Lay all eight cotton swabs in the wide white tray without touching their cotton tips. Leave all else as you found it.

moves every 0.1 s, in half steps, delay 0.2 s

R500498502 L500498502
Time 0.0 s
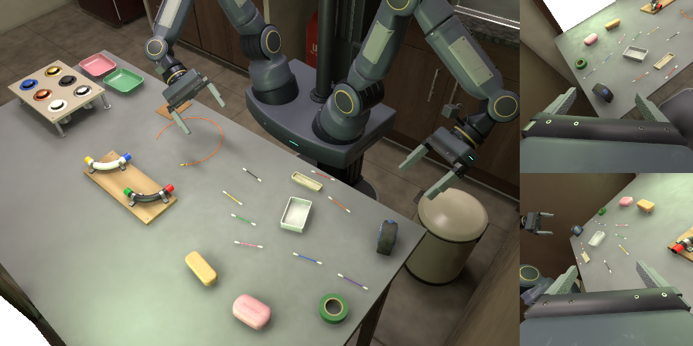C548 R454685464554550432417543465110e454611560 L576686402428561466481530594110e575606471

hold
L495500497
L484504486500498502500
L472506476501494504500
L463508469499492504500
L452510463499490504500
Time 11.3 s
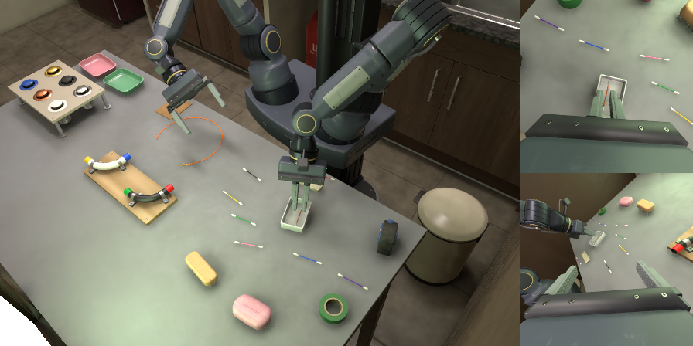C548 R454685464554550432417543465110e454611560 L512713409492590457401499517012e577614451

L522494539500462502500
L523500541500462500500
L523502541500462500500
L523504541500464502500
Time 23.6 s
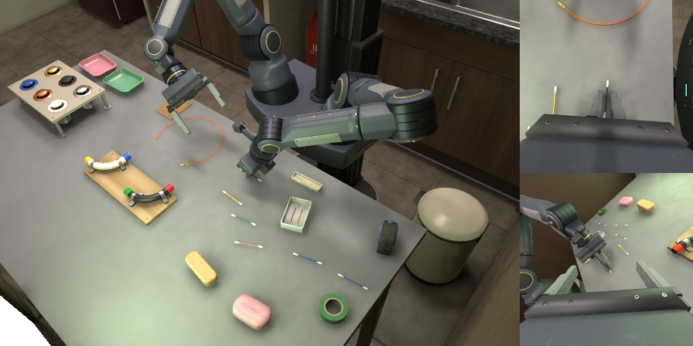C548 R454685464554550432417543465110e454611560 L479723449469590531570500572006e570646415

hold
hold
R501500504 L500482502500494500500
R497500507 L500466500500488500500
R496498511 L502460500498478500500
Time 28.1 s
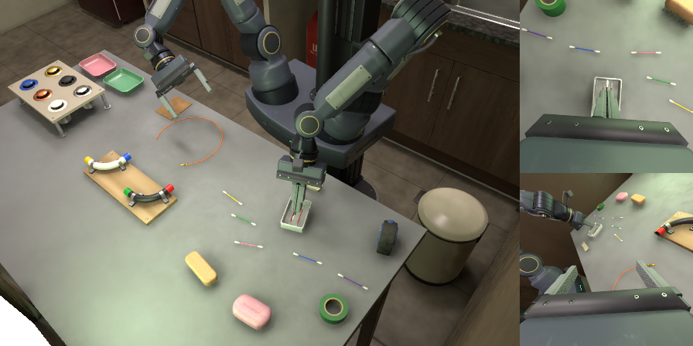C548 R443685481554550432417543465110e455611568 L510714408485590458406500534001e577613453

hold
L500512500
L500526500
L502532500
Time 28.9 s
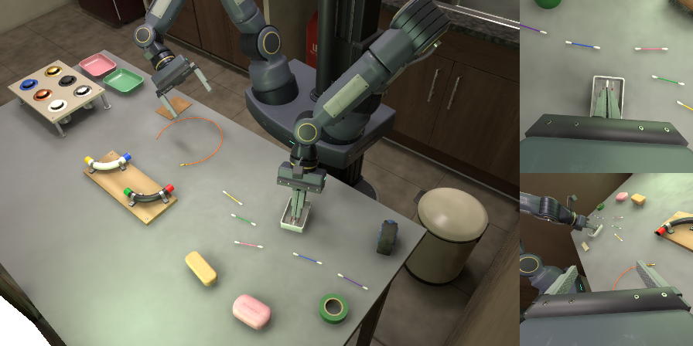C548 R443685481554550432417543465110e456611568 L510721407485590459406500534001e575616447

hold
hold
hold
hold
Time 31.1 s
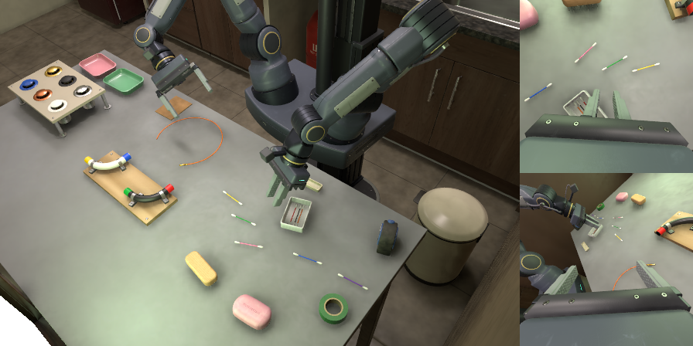C548 R443685481554550432417543465110e456611568 L495711414459590482459500591024e581617447

L470500517500538502500
L470500517500538502500
L470502517500538500500
L470502515500538500500
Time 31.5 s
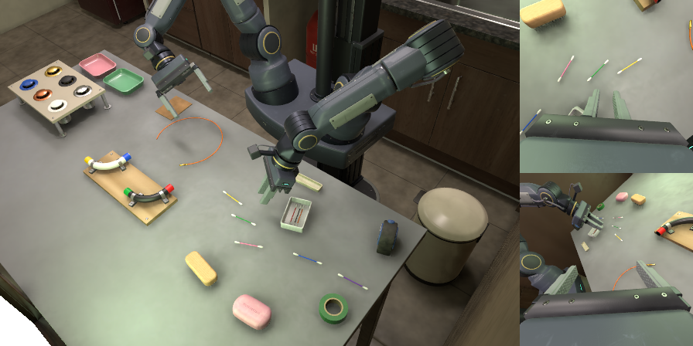C548 R443685481554550432417543465110e456611568 L487712418455589496490500599024e582626435

L470502517500538500500
L470502517500538502500
L470502517500540502500
L470502517500540500500
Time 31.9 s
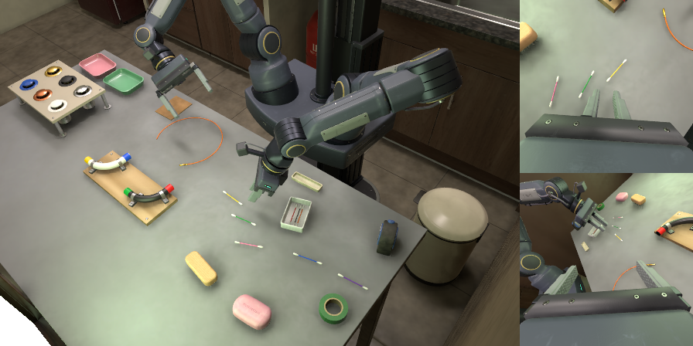C548 R443685481554550432417543465110e456611568 L482713420456589507514500599024e581633427

L470502517500538500500
L470500517500538500500
L472500517500538502500
L474502514500534502500
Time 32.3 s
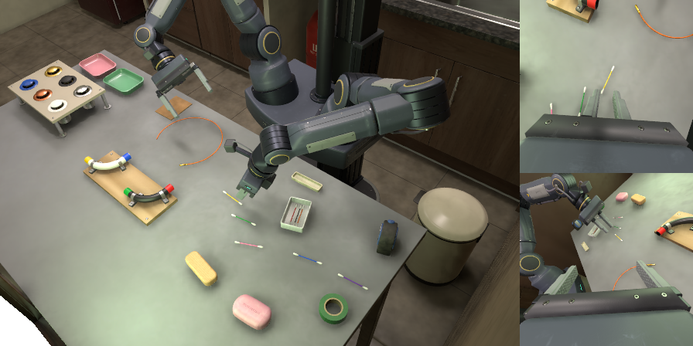C548 R443685481554550432417542465110e456611568 L474714424460589521546499589024e573645416

L480502513500528500500
L483500511498522500500
L491498508498514500500
hold
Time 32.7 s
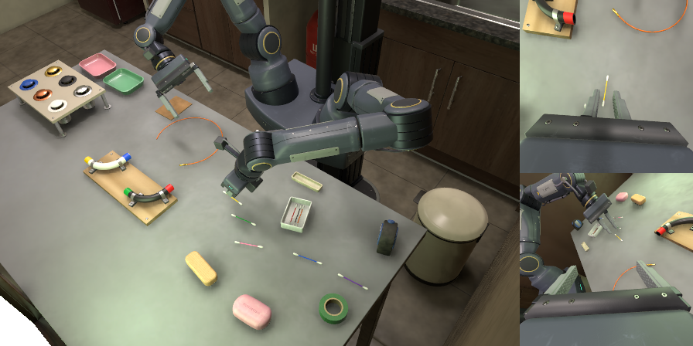C548 R443685481554550432417543465110e456611568 L469714427465589530565500576024e566651412

hold
hold
L495516505
L489534510
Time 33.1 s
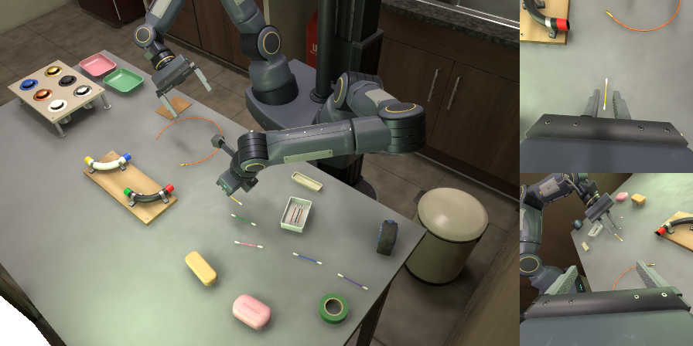C548 R443685481554550432417543465110e456611568 L468714427467589531568500573024e565652411

L492542511
L497536507
L499524504
L500512502
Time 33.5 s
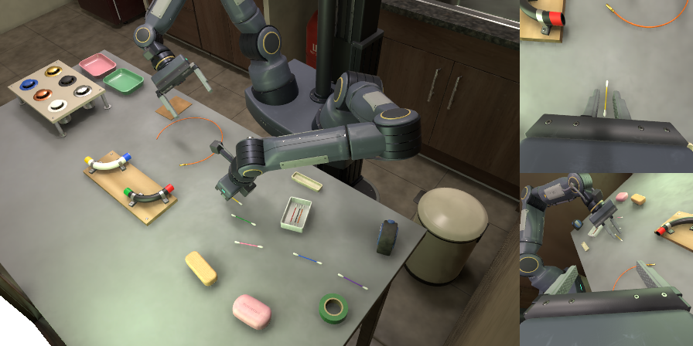C548 R443685481554550432417543465110e456611568 L466722429467589531568500573024e563655410

hold
hold
L500498500500500500476
hold
hold
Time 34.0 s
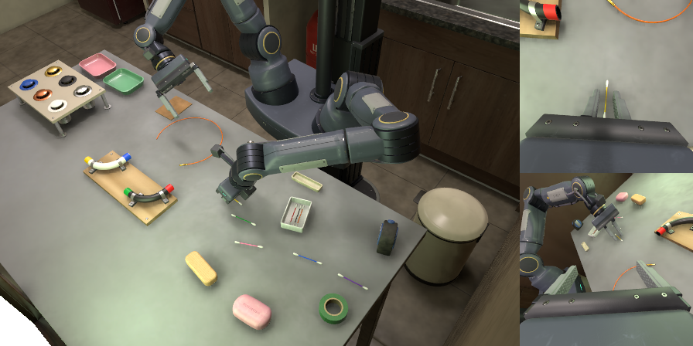C548 R443685481554550432417543465110e456611568 L466724429467589531568500573024e563656409

hold
hold
hold
hold
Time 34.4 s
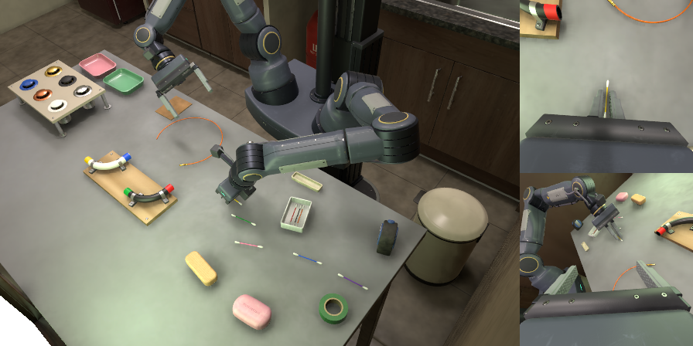C548 R443685481554550432417543465110e456611568 L466724429467589531568500573002e563656409

hold
L502482502500494500500
L500466502500488500500
L500460500500478500500
L502464498500468500500
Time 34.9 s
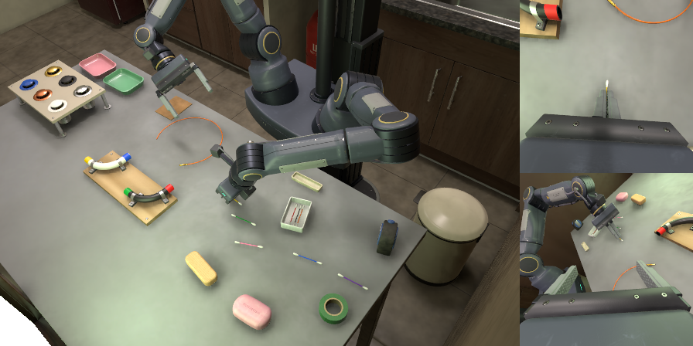C548 R443685481554550432417543465110e456611568 L466722429466589531567500574001e563655410

L509466494500462500500
L515470494500462502500
L522476488500462502500
L528484487500462500500
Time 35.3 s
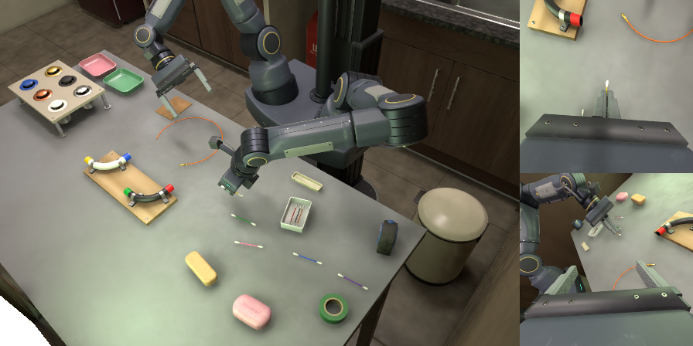C548 R443685481554550432417543465110e456611568 L467715428461589523550500587001e567646414

L532490485500462500500
L532494485500460500500
L532498485500462500500
L534500484500462500500
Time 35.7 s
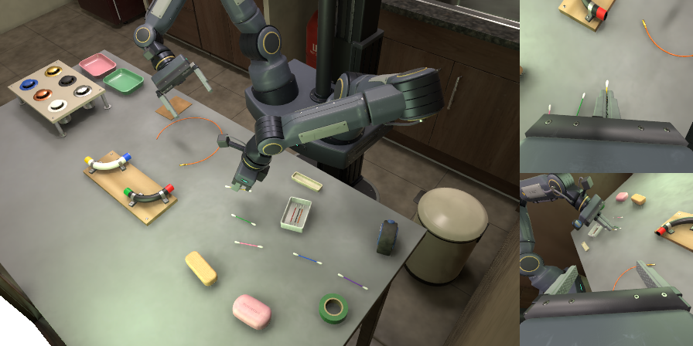C548 R443685481554550432417543465110e456611568 L473711425455589509520500598001e575634424

L534502484500462500500
L534502484500462500500
L534502484500462500500
L534502484500462498500
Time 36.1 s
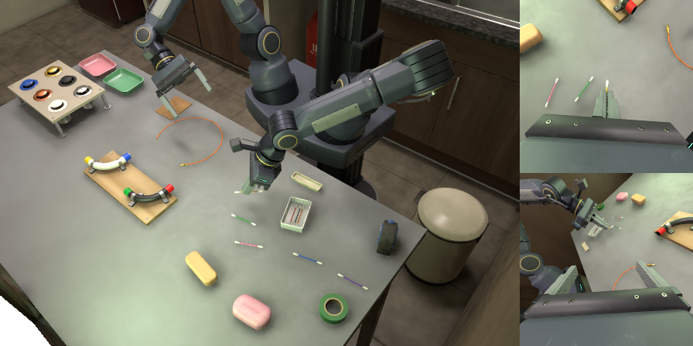C548 R443685481554550432417543465110e456611568 L479711422454589498495500600001e577627431

L534502486500462498500
L534500486498462500500
L534500486498462500500
L534502484500462500500
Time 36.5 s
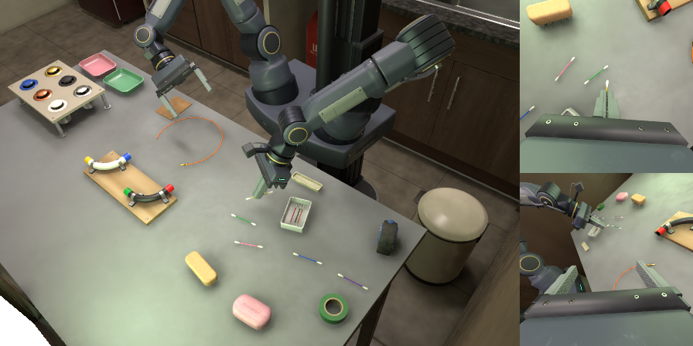C548 R443685481554550432417543465110e456611568 L486712418457589485467500594001e577620441

L534502484500462500500
L538502484500460500500
L536502486500460500500
L536502486500462500500
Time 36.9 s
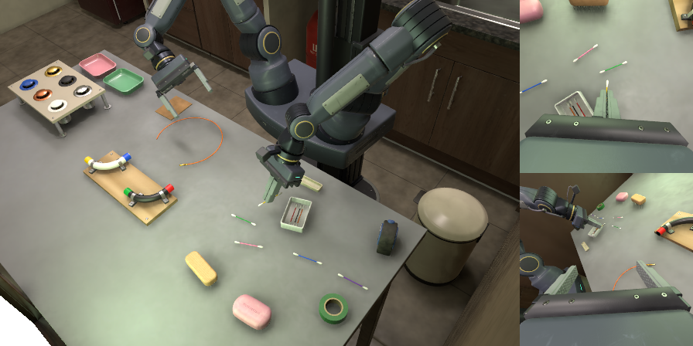C548 R443685481554550432417543465110e456611568 L494713414464589472439500579001e576614450

L536502484500462498500
L536502486500462498500
L535502488500462500500
L534500486500464500500
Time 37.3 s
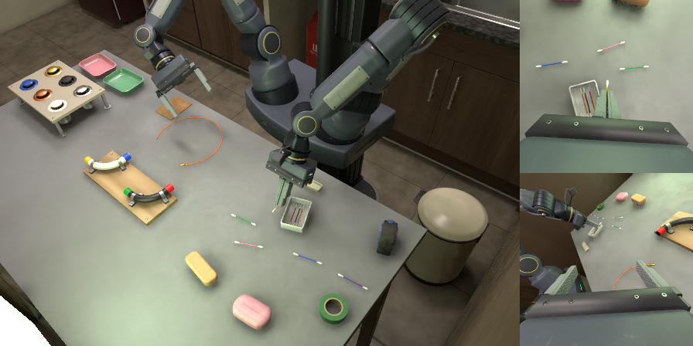C548 R443685481554550432417543465110e456611568 L502713411473589463419500559001e576613453

L529500489500470500500
L523500492498476500500
L514500496
L506500499500496500500
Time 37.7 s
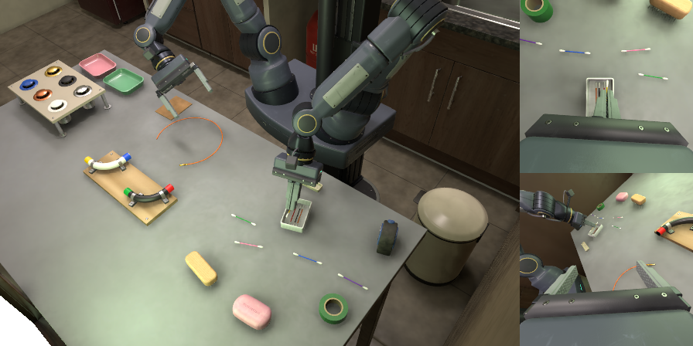C548 R443685481554550432417543465110e456611568 L508714409483589458408500538001e575612454

hold
hold
L500512502
L500526500
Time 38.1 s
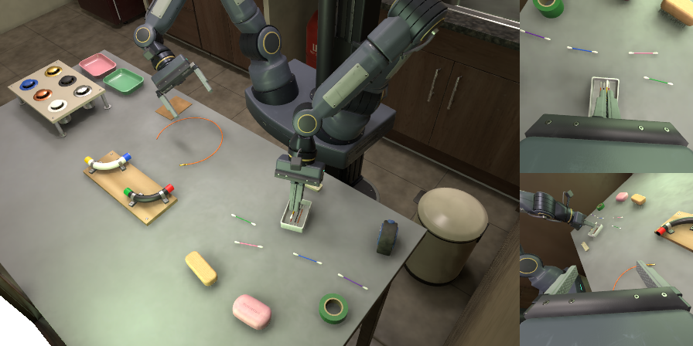C548 R443685481554550432417543465110e456611568 L509714408484589457406500534001e575612454

L500532500500498500500
L500528502
L503518504
L502508502500500500511
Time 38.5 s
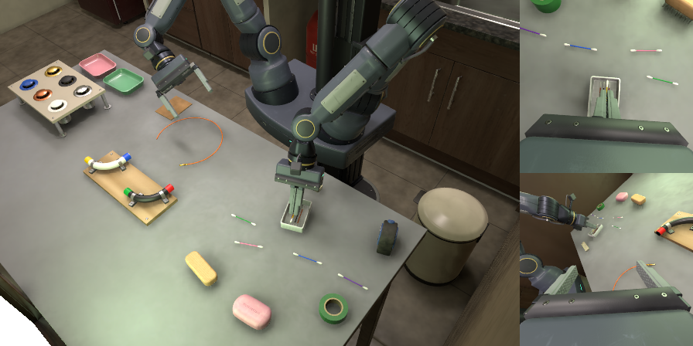C548 R443685481554550432417543465110e456611568 L509719408485589457406500534001e573614448

hold
hold
hold
hold
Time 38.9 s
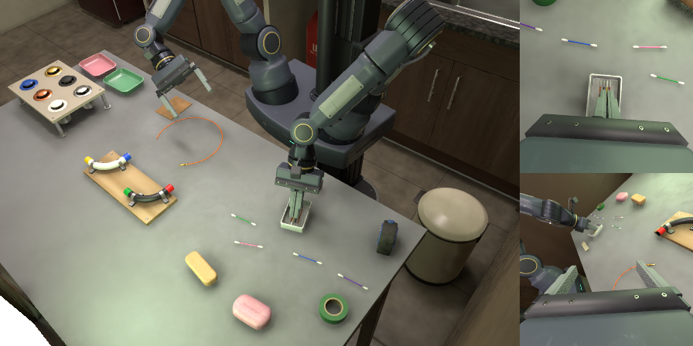C548 R443685481554550432417543465110e456611568 L509721408485589457406500534001e573615447

hold
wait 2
L500484502500506500500
L500468502500514500512
L496464503500524500500
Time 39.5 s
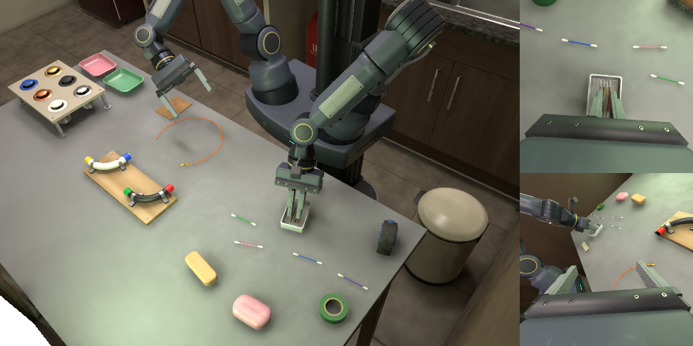C548 R443685481554550432417543465110e456611568 L509721408485589457406500534012e573615447

L492470501500534500500
L486476500500538502500
L482478501498538502500
L476482502498540500500
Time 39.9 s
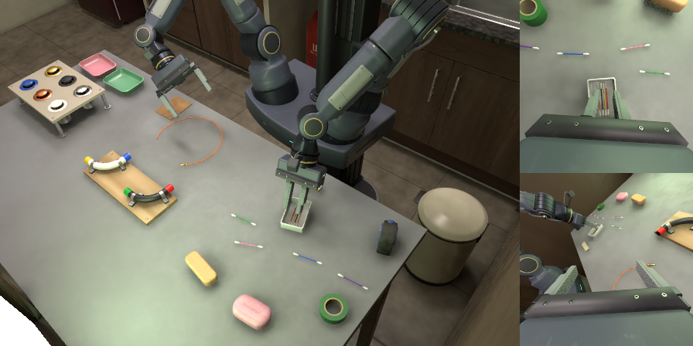C548 R443685482554550432417543465110e456611568 L508714408477589461414500552024e576612455

L474488502500540500500
L472494500500540500500
L470498501500540500500
L468500503500542500500
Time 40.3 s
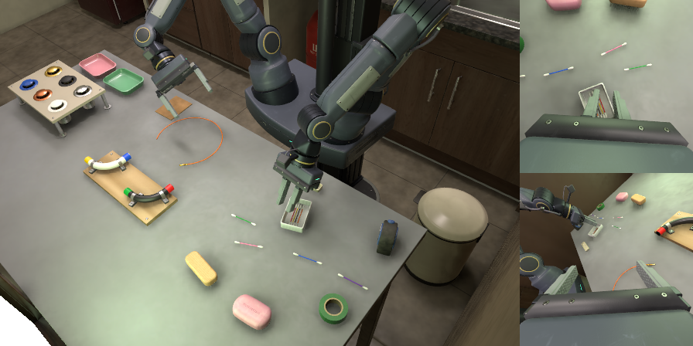C548 R443685481554550432417543465110e456611568 L502711408465589470435500576024e578612455

L472500502500540500500
L472502502500540500500e515530453
L472502502500540500500e516536447
L472502500500540500500
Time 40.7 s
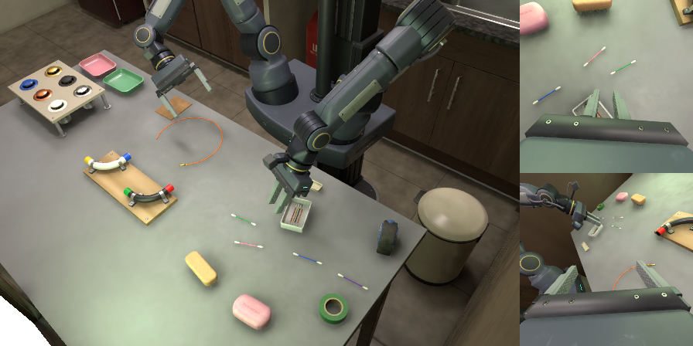C548 R443685481554550432417543465110e456611568 L495712408458589482461500592024e580617447

L472502502498538502500
L472504502500540502500
L474502502500540500500
L472502502500540500500
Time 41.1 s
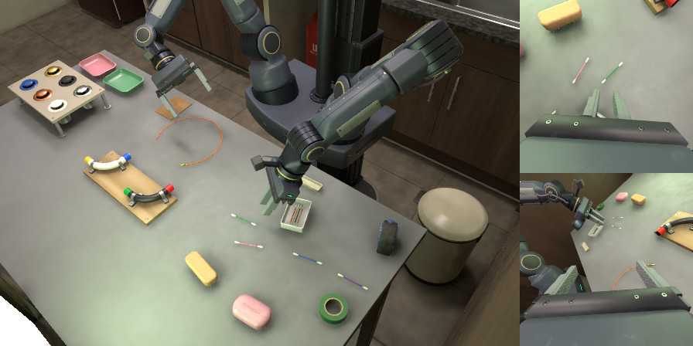C548 R443685481554550432417543465110e456611568 L489712408454589495489500599024e582625435

L472502504500538500500
L472502502500538500500
L472502502500540500500
L474502502500538502500
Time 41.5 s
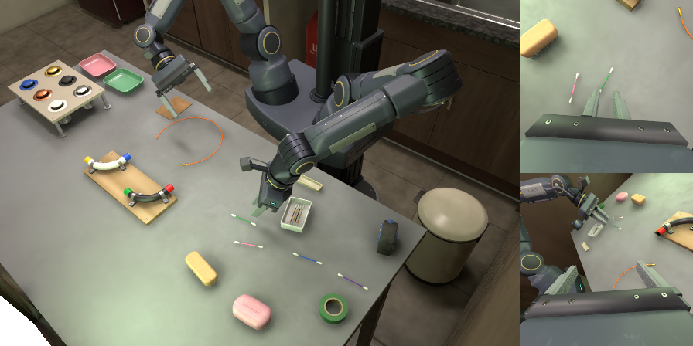C548 R443685481554550432417542465110e456611568 L483713409454589507515500599024e581633427

L476502502500538500500
L480502503498532500500
L484500503498524500500
L492500501500512500500
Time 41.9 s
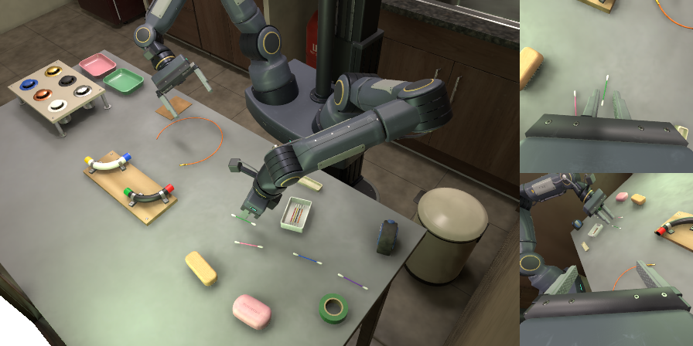C548 R443685481554550432417543465110e456611568 L477714409458589521544500590024e576645417

hold
L500498502
L500498502
L500502502
L495516505
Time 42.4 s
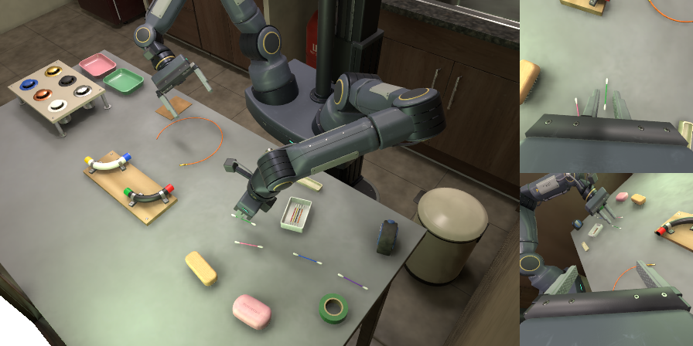C548 R443685481554550432417543465110e456611568 L476714409460589523549500587024e574646416

L489532508
L489538508
L495538507
L497524505
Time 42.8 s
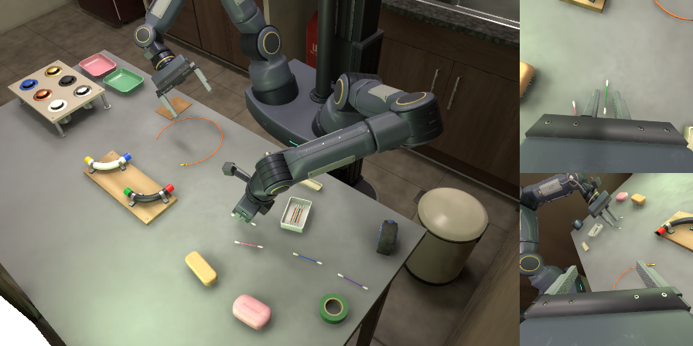C548 R443685481554550432417543465110e456611568 L475719410460589523549500587024e573648414

L500510502
R500498502
L502500502
L500500502500500500476
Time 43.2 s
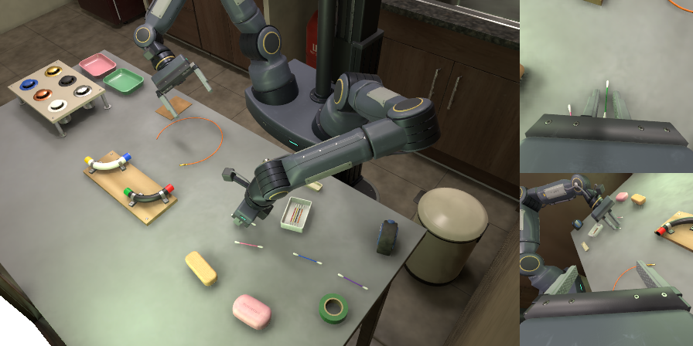C548 R443685481554550432417542465110e456611568 L474723410460589523549500587024e572651413

hold
hold
hold
hold
hold
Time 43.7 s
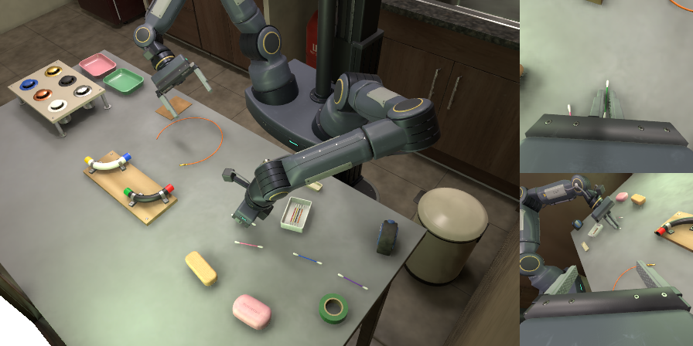C548 R443685481554550432417543465110e456611568 L474724410460589523549500587002e571651413

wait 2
L500480500500494500500
L500464500500488500500
L502460500498476500500
L504464499500466500500
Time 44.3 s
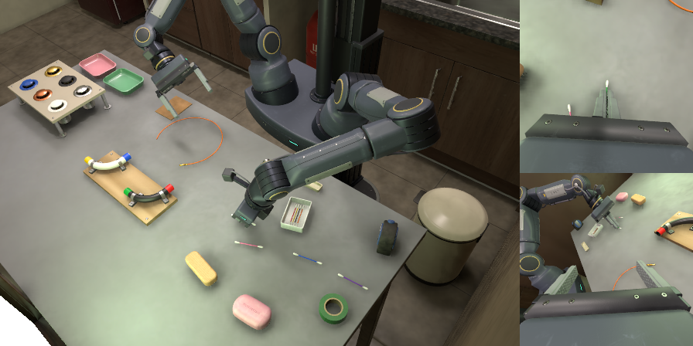C548 R443685481554550432417543465110e456611568 L474722410459589522547499588001e572650413

L508468501500462502500
L514472500500462502500
L522478499500462500500
L528482498500460500500
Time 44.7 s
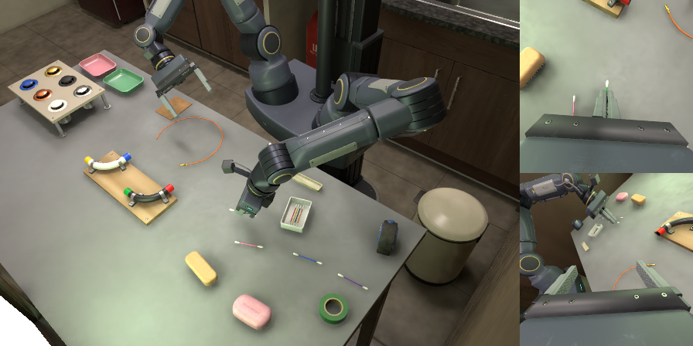C548 R443685481554550432417543465110e456611568 L475714410455588511524500597001e575638421

L532490499500460500500
L536494498500460500500
L536498498500462500500
L534500499500462500500
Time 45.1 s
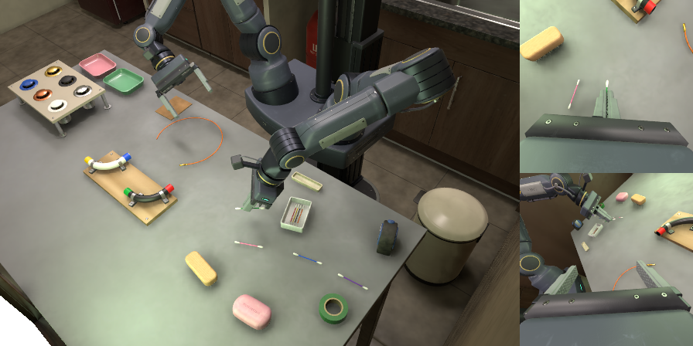C548 R443685481554550432417543465110e456611568 L481711409453588498494500600001e578627432

L534502499500460500500
L535502501500460498500
L536502500500462498500
L536502498500462500500
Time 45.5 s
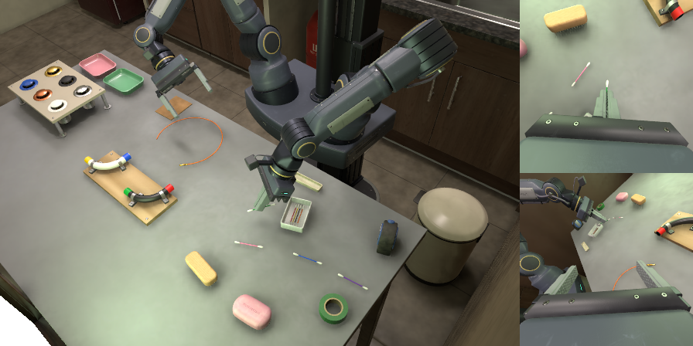C548 R443685481554550432417543465110e456611568 L488712408456588484466499594001e577619442

L536502498500460500500
L536502500498460500500
L536502500498460500500
L536502500500462500500
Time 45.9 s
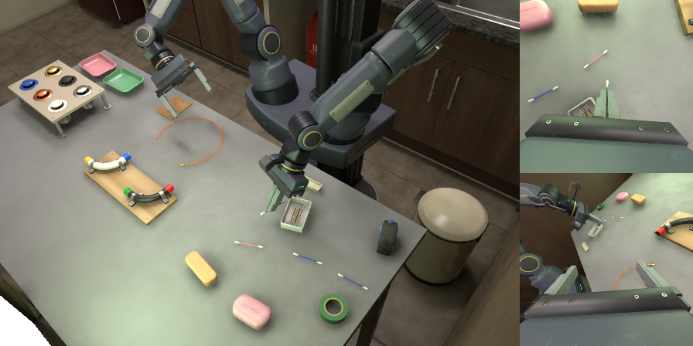C548 R443685481554550432417543465110e456611568 L495712408462589474443500582001e576615448

L538502498500460500500
L536502498500460500500
L536502500500460500500
L535502501500462500500
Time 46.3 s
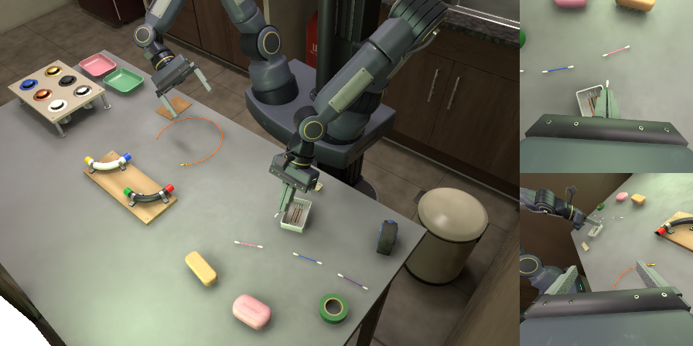C548 R443685481554550432417543465110e456611568 L502713408471588464422500563001e575612454

L531502501500468500500
L522502500500476500500
L514500502500486498500
hold
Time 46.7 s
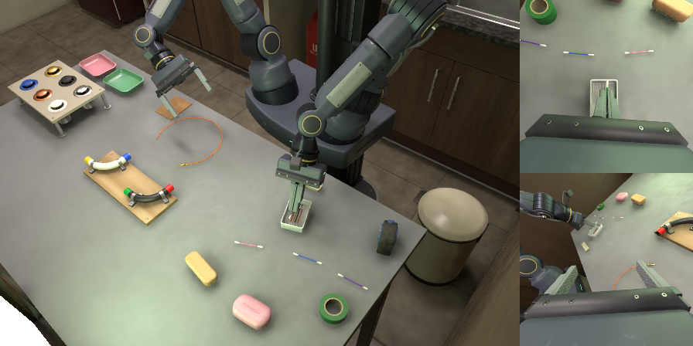C548 R443685481554550432417543465110e456611568 L510714407482588457407500538001e575611456

L502498502500500500500
L500500500
hold
L500502502
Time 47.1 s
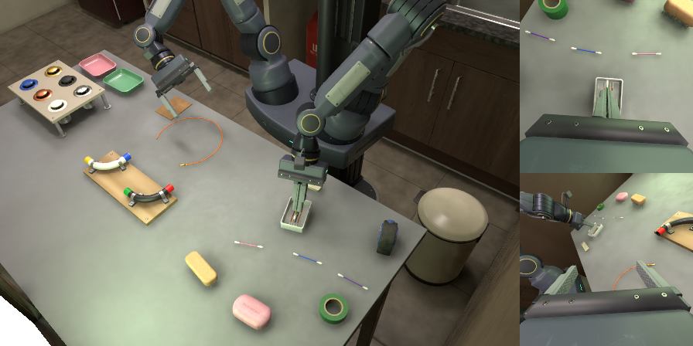C548 R443685481554550432417543465110e456611568 L511714408484588456406500534001e575611456

L500512502
L500524502
L502530500
L502526500
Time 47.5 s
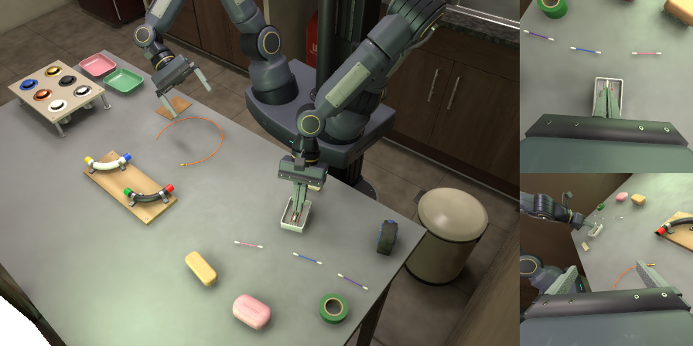C548 R443685481554550432417543465110e456611568 L511716407484588456406500534001e574612454

L500518502
L500508502500500500511
hold
hold
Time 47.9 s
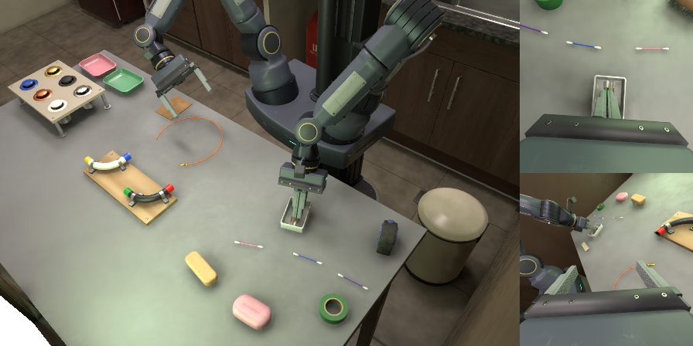C548 R443685481554550432417543465110e456611568 L511721407484588456406500534001e573613450

hold
hold
hold
hold
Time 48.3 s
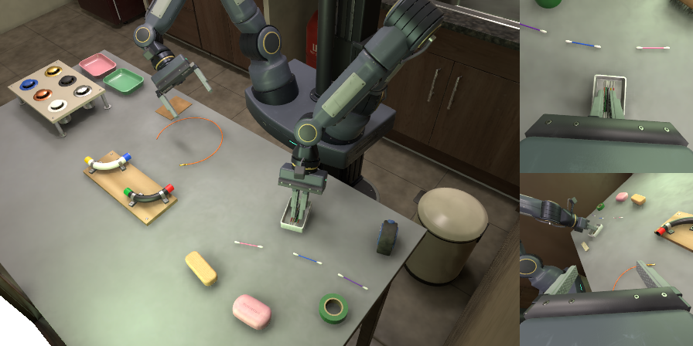C548 R443685481554550432417543465110e456611568 L511721407484589456406500534012e573613450

hold
L500484502500496500500
L502468502500488502512
L502464498500478502500
L503470493500470502500
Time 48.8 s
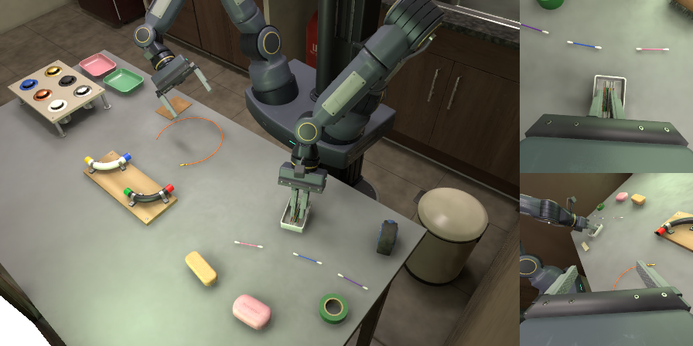C548 R443685481554550432417543465110e456611568 L511719407485589456405500532012e573613450

L504474487500464502500
L505478481500462502500
L506486477500462500500
L506490473500462500500
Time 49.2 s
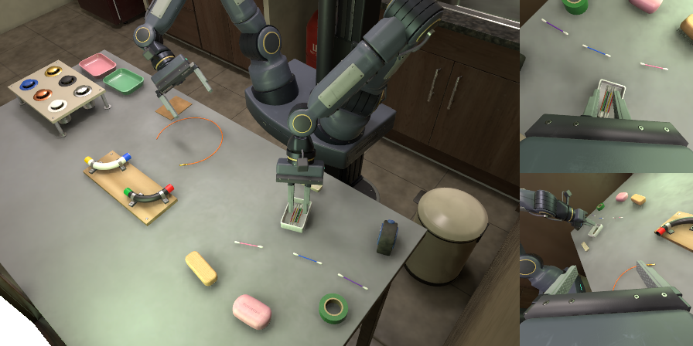C548 R443685481554550432417543465110e456611568 L512712405495588454400498507024e573612452

L506494473498462502500
L506498473498462502500
L504500473500464502500
L503500471500464502500
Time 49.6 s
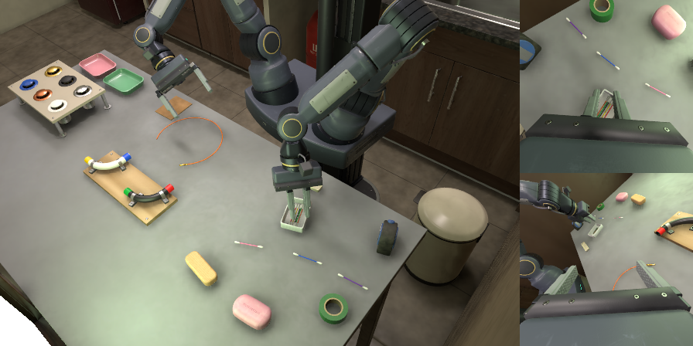C548 R443685481554550432417543465110e456611568 L513711399508588454402497479024e569614447

L506502473498464500500
L506502473498464500500
L506502473498462502500
L504502475498462502500
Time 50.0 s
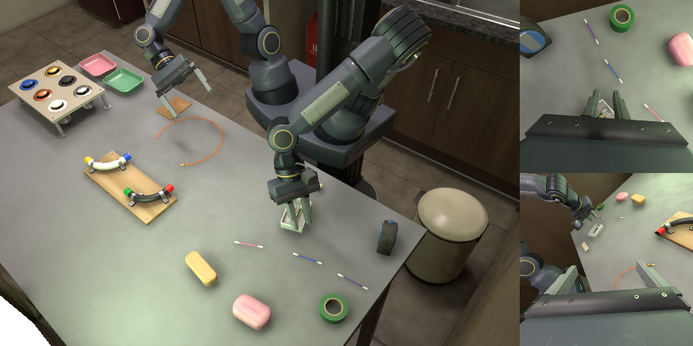C548 R443685481554550432417542465110e456611568 L513712393518588457410497456024e565617442

L504504475498462500500
L504504473498464500500
L504502473498464500500
L504502475498464502500
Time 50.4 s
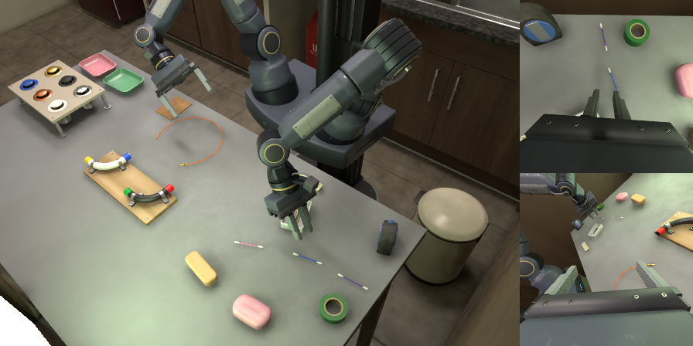C548 R443685481554550432417543465110e456611568 L514713387529588463428495431024e559621435

L504502475498464502500
L504502477498466500500
L503502481498472500500e484522476
L502502486498478500500
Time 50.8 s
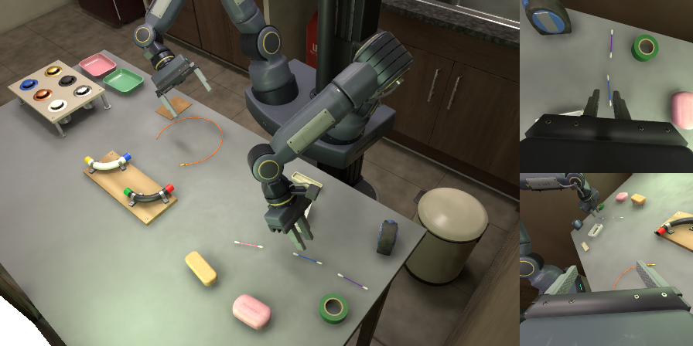C548 R443685481554550432417542465110e456611568 L515714382536588470446494416024e555624432

L503500491
L502498500500496500500
hold
hold
